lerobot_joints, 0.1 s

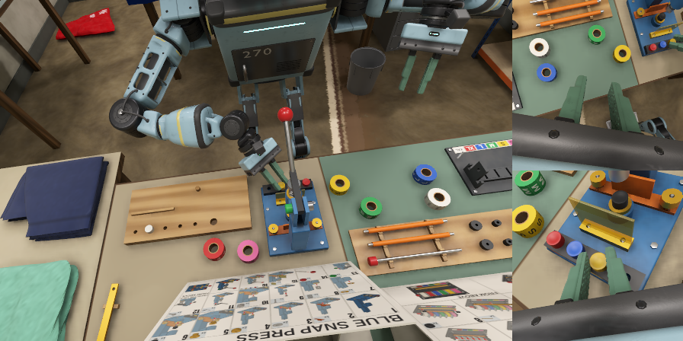R joints 89 39 -80 120 -148 57 49, 520 -42 51, 58 49 -65, 63 -77 -1, 20. L joints 114 70 -54 129 -87 89 32, 447 274 283, 46 -24 -85, -46 -89 0, 28. Torso joints 396. Base. Camera 900 -88 734, -54 -2 -84, 10 99 -9
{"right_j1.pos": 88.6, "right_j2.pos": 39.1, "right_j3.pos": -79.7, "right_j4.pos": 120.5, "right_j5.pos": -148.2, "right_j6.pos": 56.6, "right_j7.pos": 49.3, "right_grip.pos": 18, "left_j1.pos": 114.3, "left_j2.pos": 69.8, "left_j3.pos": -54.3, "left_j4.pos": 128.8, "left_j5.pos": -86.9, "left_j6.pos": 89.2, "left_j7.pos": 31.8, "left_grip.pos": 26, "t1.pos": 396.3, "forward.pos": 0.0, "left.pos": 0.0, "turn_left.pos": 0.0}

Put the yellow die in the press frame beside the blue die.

{"right_j1.pos": 88.5, "right_j2.pos": 39.0, "right_j3.pos": -79.8, "right_j4.pos": 120.2, "right_j5.pos": -147.8, "right_j6.pos": 56.5, "right_j7.pos": 49.1, "right_grip.pos": 32, "left_j1.pos": 114.3, "left_j2.pos": 69.7, "left_j3.pos": -54.3, "left_j4.pos": 128.8, "left_j5.pos": -86.9, "left_j6.pos": 89.2, "left_j7.pos": 31.9, "left_grip.pos": 26, "t1.pos": 396.2, "forward.pos": 0.0, "left.pos": 0.0, "turn_left.pos": 0.0}
